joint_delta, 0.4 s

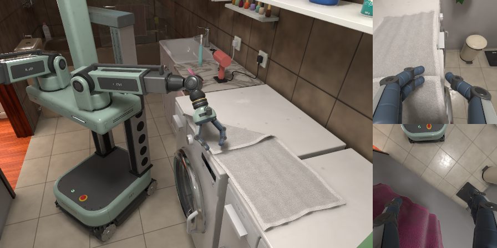R joints -22 103 261 0 -103 -68, 664 85 927, 0 0 -100, 0 100 0, 126, tips 0 -75 146, 12 74 147, -12 74 147. L joints 103 96 75 31 -65 29, 24 797 900, 35 60 -72, 77 -62 -15, 40, tips 0 29 146, 12 -28 146, -12 -28 147. Torso joints 511. Camera 695 1103 1497, -69 -44 -57, -54 84 1

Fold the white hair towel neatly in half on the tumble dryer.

L502481492503529505501t500501500i500500500m500500500
